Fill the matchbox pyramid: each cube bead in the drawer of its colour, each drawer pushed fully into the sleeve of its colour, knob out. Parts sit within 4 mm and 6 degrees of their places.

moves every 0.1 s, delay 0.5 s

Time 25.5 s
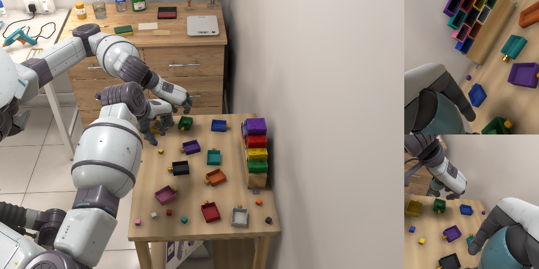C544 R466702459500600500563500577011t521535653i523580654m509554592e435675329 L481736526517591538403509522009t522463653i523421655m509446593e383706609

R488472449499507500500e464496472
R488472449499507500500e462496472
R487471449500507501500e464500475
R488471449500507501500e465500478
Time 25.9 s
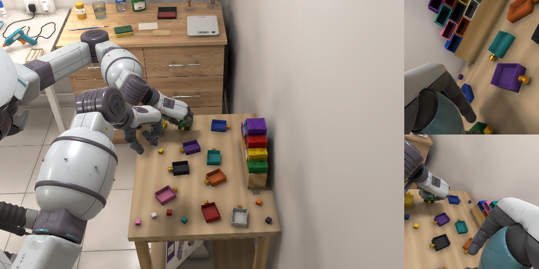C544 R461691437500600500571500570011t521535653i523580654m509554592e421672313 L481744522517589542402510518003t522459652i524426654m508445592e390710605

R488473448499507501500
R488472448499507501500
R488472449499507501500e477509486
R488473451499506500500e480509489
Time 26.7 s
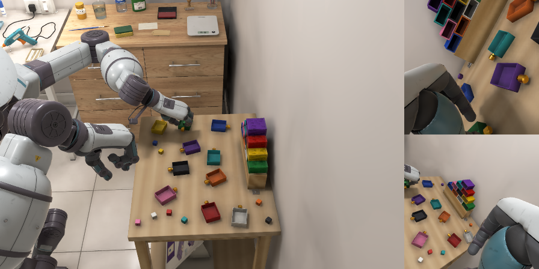C544 R452669396500600500583500555011t521535653i523580654m509554592e391672291 L481744522517589542402510518008t522462653i524422655m508445593e391711604

R500498496499501500500
hold
hold
L500505500
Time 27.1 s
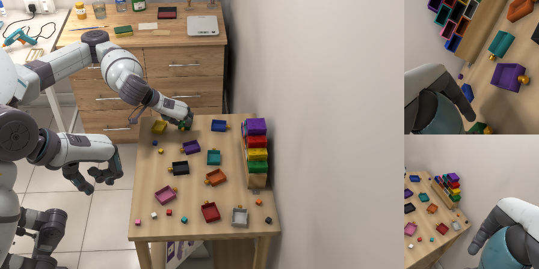C544 R447658376500600500588500547011t521535653i523580654m509554592e382675286 L481744522517589542402510518008t522462653i524422655m508445593e391711604

L500510499
L500515500
L500517500500501500500i500501500
L500515501t500496500i500504500
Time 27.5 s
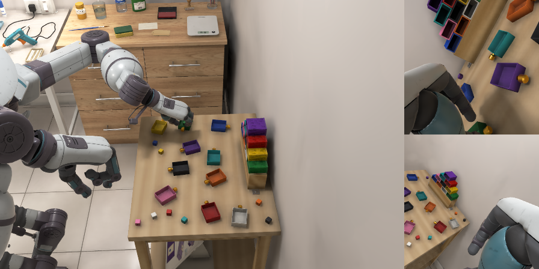C544 R447657375500600499589501546011t521535653i523580654m509554592e381674286 L481744522517589542402510518008t522462653i524422655m508445593e391711604

L500511501
L500506501i500504500
Lt501501500i500501500
Lt502497500i501504499m500500499
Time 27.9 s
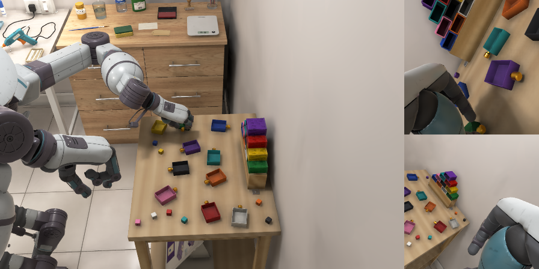C544 R447657375500600499589501546011t521535653i523580654m509554592e381674286 L481749522517589542402510518008t522462653i524422655m508445593e391712604

L501502501t502492498i501509497m501501496
L501498501t502488497i502513496
L501493501499500501500i502511496m500500496
L500488500t502490497i502509497m500500496
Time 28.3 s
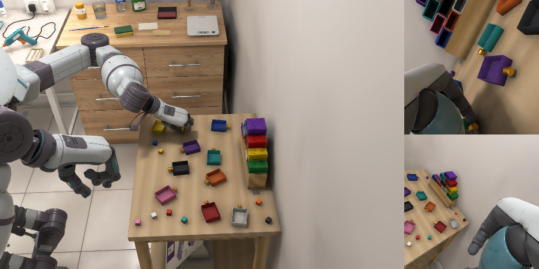C544 R447657375500600499589501546011t521535653i523580654m509554592e381674286 L481752522517589542402510519002t520458653i524426655m508445593e390714605

L500487500499500500500t502494499i501505499m500500496
L500491499t501496499i500503499m500500496
Lm500500496
L500500500m500500496
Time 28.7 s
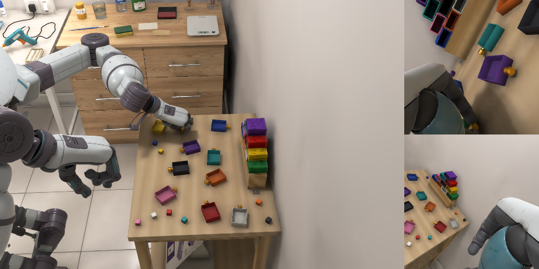C544 R447657375500600499589501546011t521535653i523580654m509554592e381674286 L481752522517589542402510519000t521457652i524428654m509446590e390714605

Lt501495499i501505499m500500496
L500499500
L500495499502500500500m500499498
L501491497504501500500
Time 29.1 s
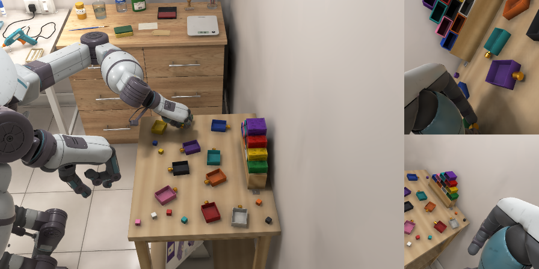C544 R447657375500600499589501546011t521535653i523580654m509554592e381674286 L481748522517590541402510519000t521457653i524428654m509446585e390713605

L503490491503505500500e508494496
L506490485502509500500e508493496
L509491477501514500500
L512492469501520500500
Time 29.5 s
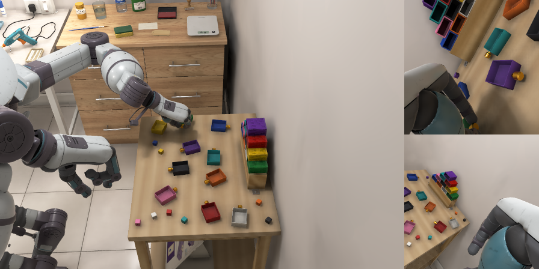C544 R447657375500600499589501546011t521535653i523580654m509554592e381674286 L481747522517590541402509519000t521457653i525428655m509446580e390713605

L515492462500525500500t501493498i501506498
L517491457500528500500t501492498i501507498e513497492
L519491454499530500500t501491497i501509497e515496490
L520490454499531500500t501489497i501510497m500499499
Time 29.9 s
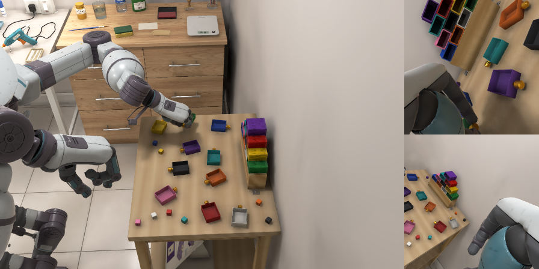C544 R447657375500600499589501546011t521535653i523580654m509554592e381674286 L484743517521588543404509528001t521457653i525428655m509445580e393711603

L520491454499531500500t501488496i501512496
L520491454499531500500t502487496i502513496
L520492454499531500500
L521492455498530500500e526497476
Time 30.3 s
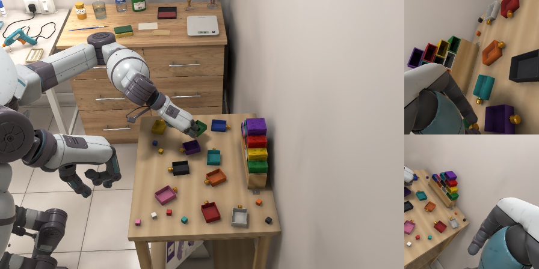C544 R447657375500600499589501546011t521535653i523580654m509554592e381674286 L491739500535587534421508561000t521457653i525428655m509445580e399710600

L520493458498528500500e527498474
L520494464499524500500e526500473
L524497474499518501500e523503474
L528497484499511500500e519502477
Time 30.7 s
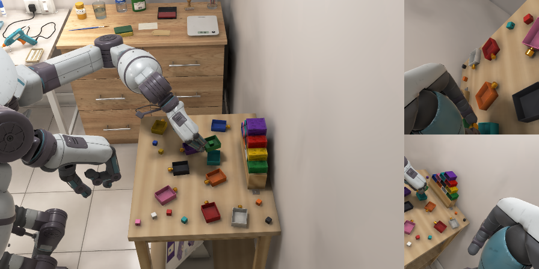C544 R447657375500600499589501546011t521535653i523580654m509554592e381674286 L499736483545587519450507586000t520456652i524428655m509444579e408709593

L523499493499505500500
L516499498
L508500500
L503500500t501492498i501508498
